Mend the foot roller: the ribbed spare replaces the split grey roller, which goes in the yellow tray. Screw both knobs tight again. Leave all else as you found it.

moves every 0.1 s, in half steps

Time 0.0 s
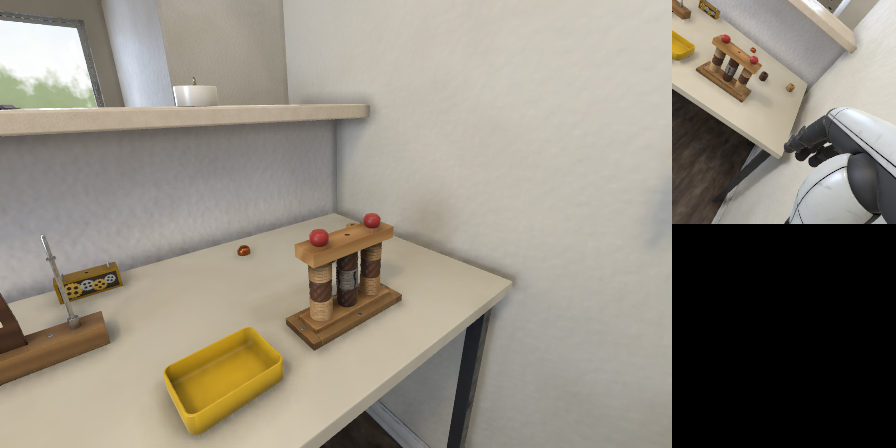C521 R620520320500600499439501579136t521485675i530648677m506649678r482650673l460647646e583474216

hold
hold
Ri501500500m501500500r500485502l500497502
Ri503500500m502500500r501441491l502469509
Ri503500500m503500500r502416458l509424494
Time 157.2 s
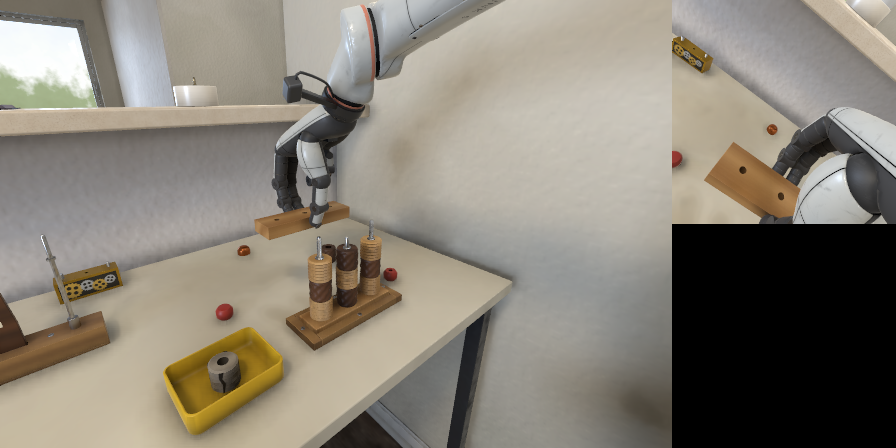C521 R487547381499600501437499577045t522532677i533599678m508598678r486559581l469559573e566469271

R568454445
R564466447498502498500
R549486459
R531504474498500498500
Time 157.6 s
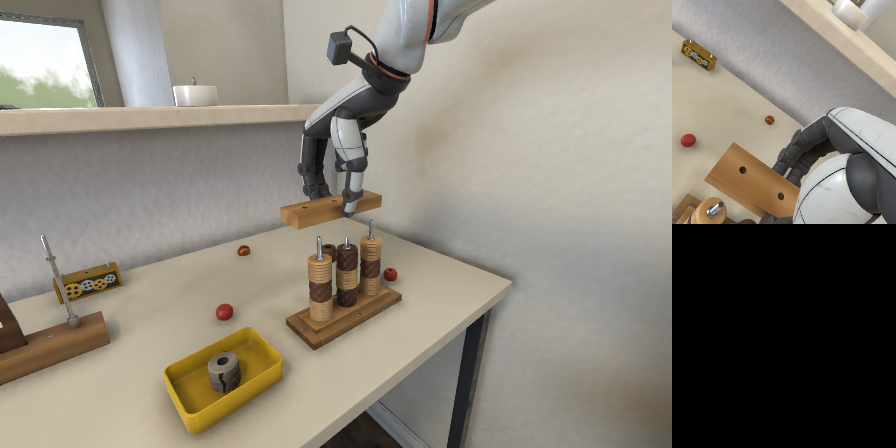C521 R498540371499600501437499578045t522532677i533599678m508598678r486560580l469560572e574469257

R519510488
R509506495
hold
hold
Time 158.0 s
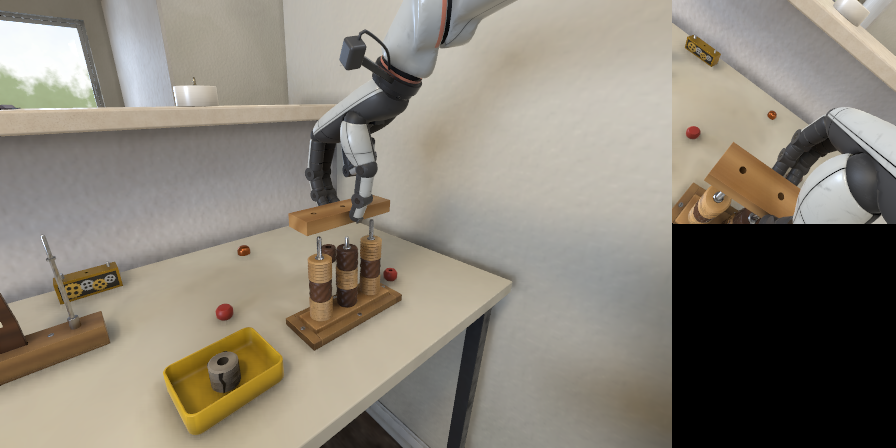C521 R502542369500600500437500578045t522532677i533599678m508598678r486560580l469560572e575470255

hold
R502500498
R505502493
R507502491
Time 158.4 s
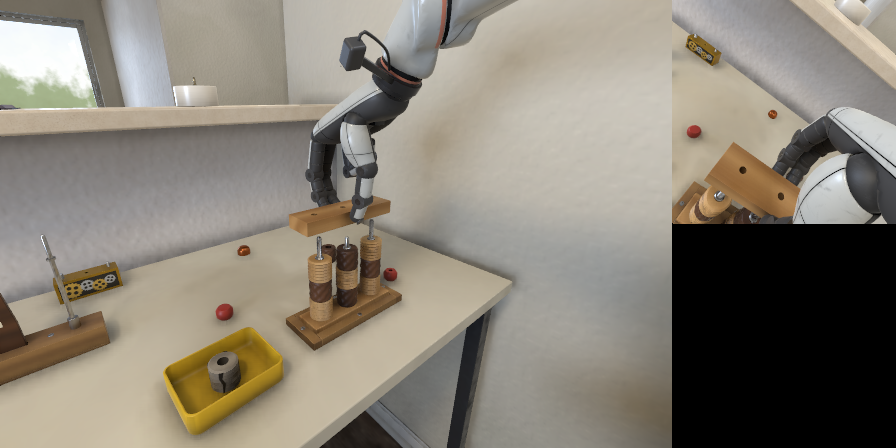C521 R502542368500600500437500578045t522532677i533599678m508598678r486560580l469560572e576470255

R507502493500498500500
R505502493
R505504495
R505502495
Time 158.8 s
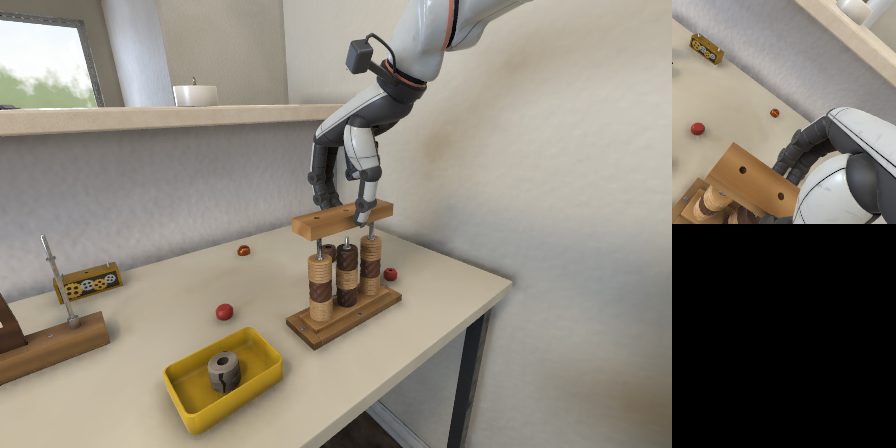C521 R503543367500600500436500577045t522532677i533599678m508598678r486560580l469560572e576470253

R504502498
R502502498
R502504498
R502504500
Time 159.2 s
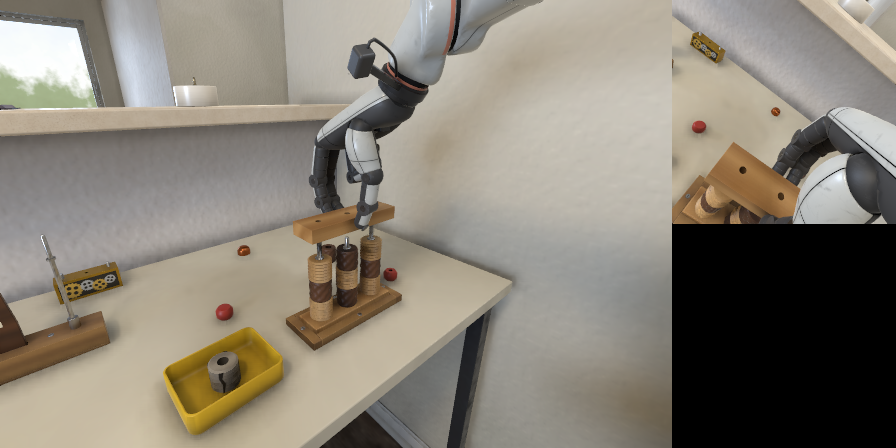C521 R504544366500600500436500577045t522532677i533599678m508598678r486560580l469560572e576470253

R502506500
R502508500
R500508500
R500510500
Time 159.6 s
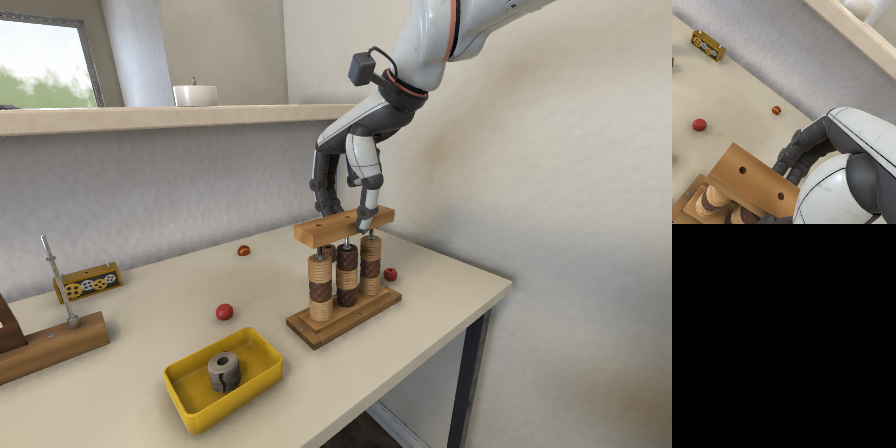C521 R504546366500600500436500577045t522532677i533599678m508598678r486560580l469560572e576470253

R500510500
R502508500
R502508498
R502508498
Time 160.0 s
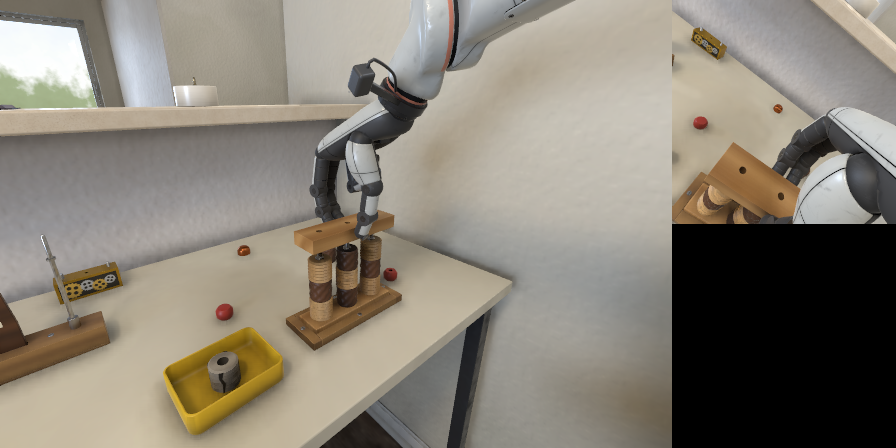C521 R504548366500600500436500577045t521533677i533599678m508598678r486560580l469560572e576470253

R500508500
R500508500
R502510500
R502510500
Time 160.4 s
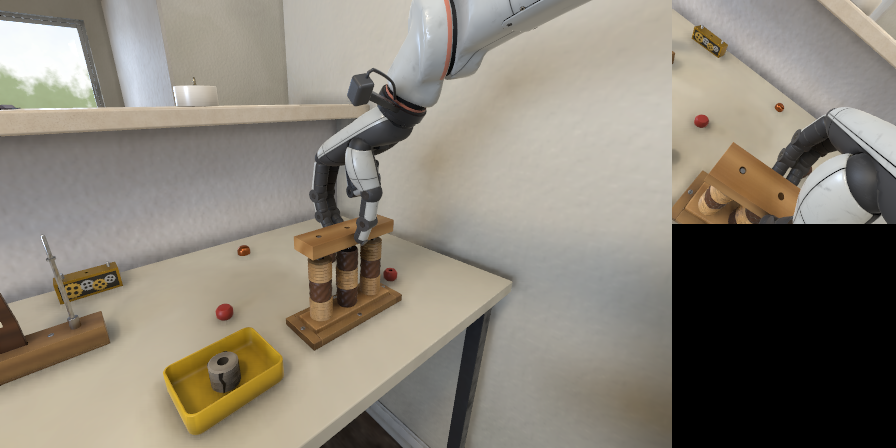C521 R504551366500600500436500577045t521533677i533599678m508598678r486560580l469560572e576470254

R502508500
R500506500
R500508500
R500510500
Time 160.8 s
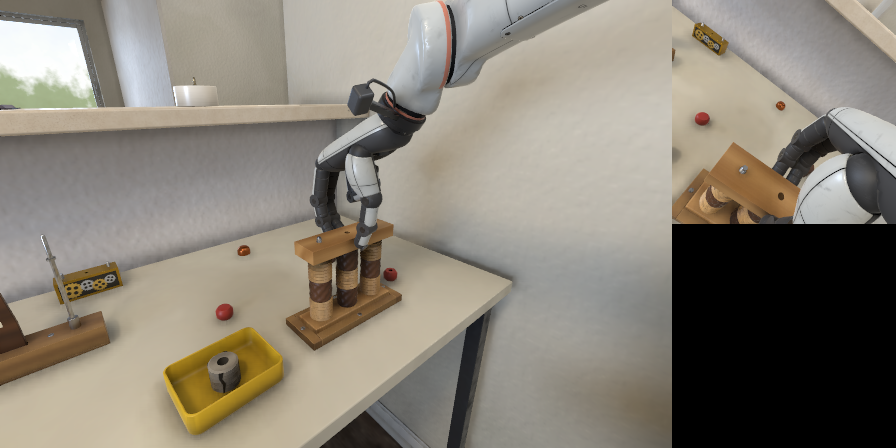C521 R504553366500600500436500577045t521533677i533599678m508598678r486560580l469560572e576470254

R502508500
R502506500
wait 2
Rt500510498i500495499m500495498
R502504498t500499500i500499500m500499500
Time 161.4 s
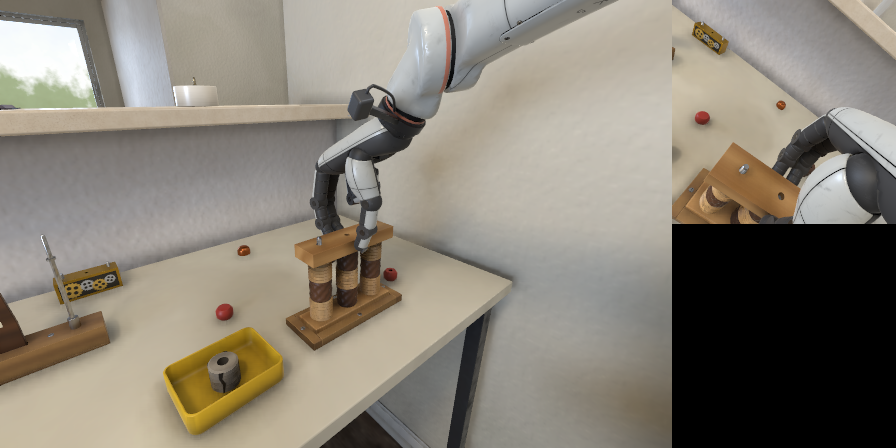C521 R503554366500600500436500577045t521532676i534599678m509599678r486560580l469560572e576470254

Ri500501500m500501500
R502502498t500499500i500502500m500502500
R502488500t500499500i500503500m500502500
R502472500t500498500i500503500m500503500
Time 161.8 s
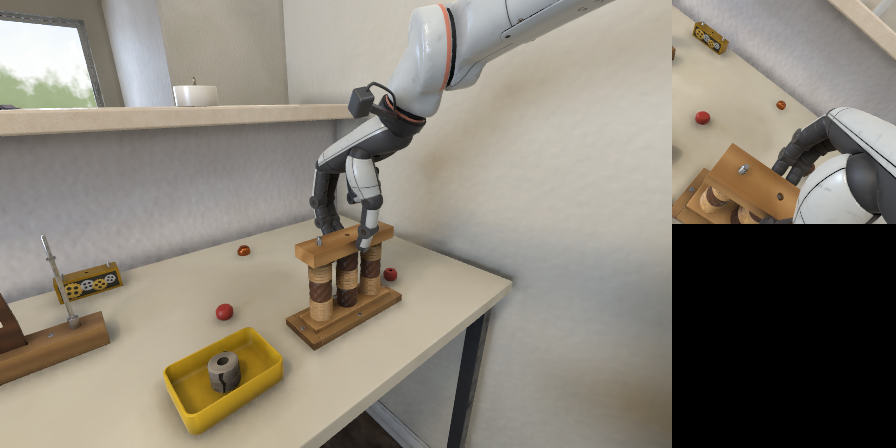C521 R504552366500600500436500577050t521530677i534601678m509601678r486560580l469560572e576470254

R504456501t500492500i500508500m500509500r500500504l501497503
R509448509500504500500t500488500i500512500m500514500r500498505l500498504
R528446527500512500500t500490500m500511500r500496506l501497508
R546450544500518500500t500495500i500506500r500498508l500499505
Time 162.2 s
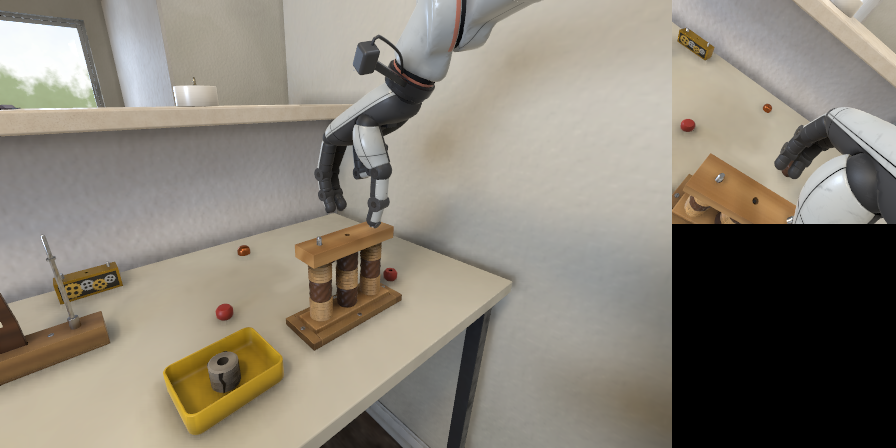C521 R508541370500600500441500581074t521519677i534613678m509614678r486557586l469556579e576470253

R555458553500522500500
R555468553500522500500r500501505l501500502
R546478544500516498500r500500503l501500502
R532486532500510498500r500500503l501500502
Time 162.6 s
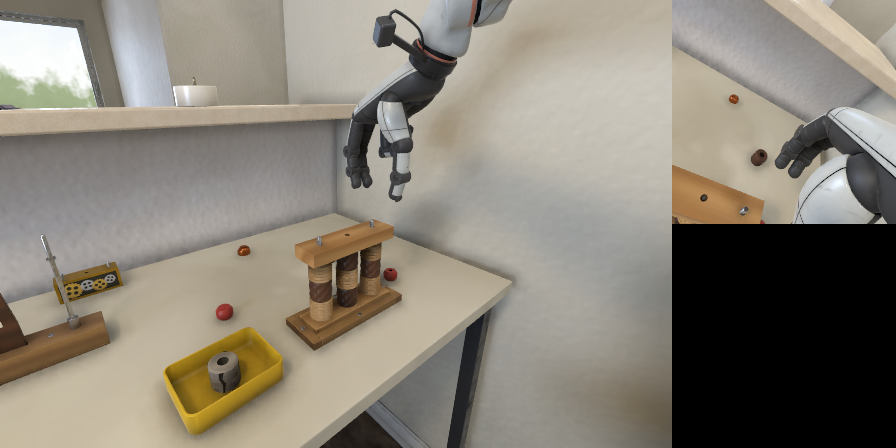C521 R518535381499600500453500588075t521518677i534614678m509615678r486557592l470556582e573469256

R518492516l500500502
Rl500500502
hold
R500500500l501499501
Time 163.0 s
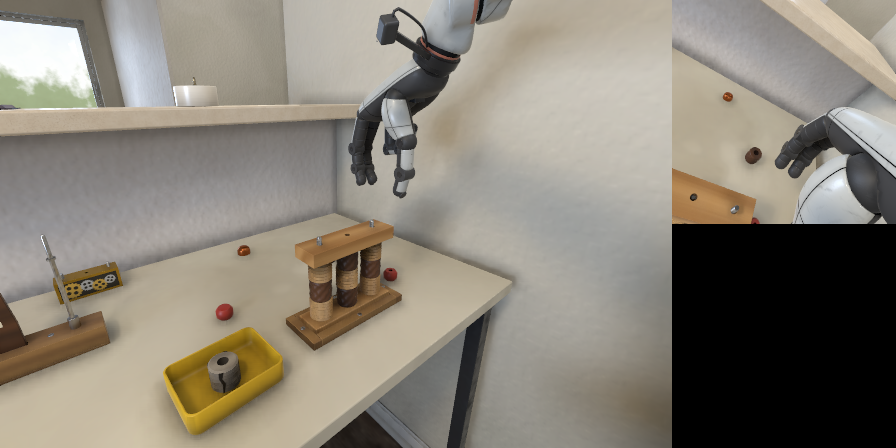C521 R520534382500600500454500589075t521518677i534614678m509615678r486557594l470556584e573469257

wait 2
Rt500499500i499502500m500499499
Rt500492501i497510502m499484493
Rt500480501i493522501m498459470
Rt500472499i492527499m500452444
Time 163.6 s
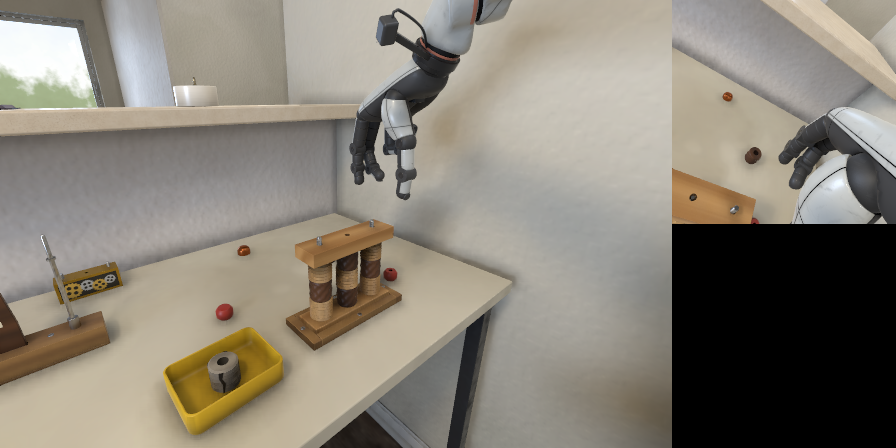C521 R520535382500600500454500589082t521504678i529632680m506583658r486557594l470555584e573469257

Rt500475497i491522496m502467440
Rm502488465
Rm501496488
Rm500500494
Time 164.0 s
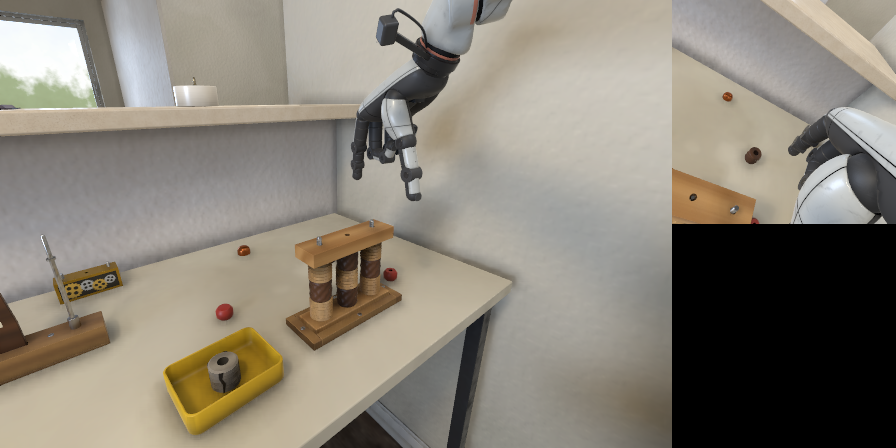C521 R520535382500600500454500589098t521484675i522648676m509560610r486557594l470555584e573469257

Rm500501495
R504504503500500502500t501510502i500490502
R516522518497502508500t501516502i500484502
R526542531492504515500t500517501i500482501
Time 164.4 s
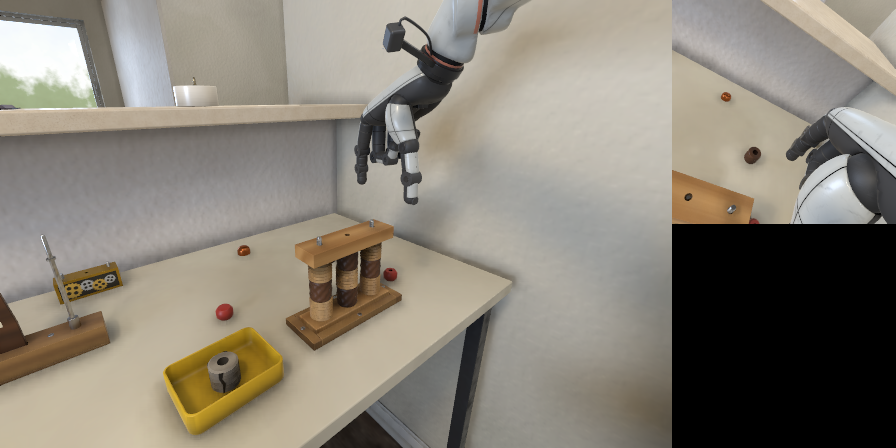C521 R522538385496600498455500589081t522497677i522635678m509562606r486557594l470555584e572469259

R533558538489504522500t500512500i500487500
R533562538489506526500t500511500i500488500
R531566534489508528500t500513500i500486500
R526566527489508528500t500513500i500487500
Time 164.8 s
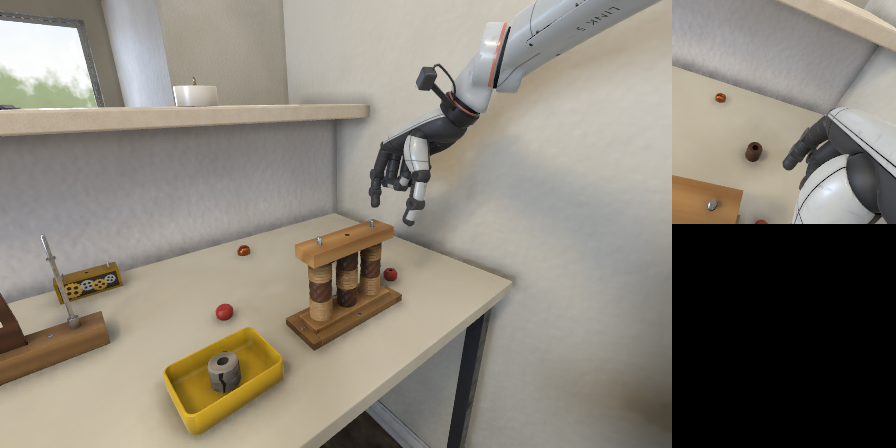C521 R527552392477597489458500591056t522512677i522617678m509562606r486557594l470555584e570469269

R523568521489506528500t500511500i500487500
R518570516489506528500t500510500i500488500
R515576510489508528500t500510500i500488500
R511580507489508528500t500509500i500496500
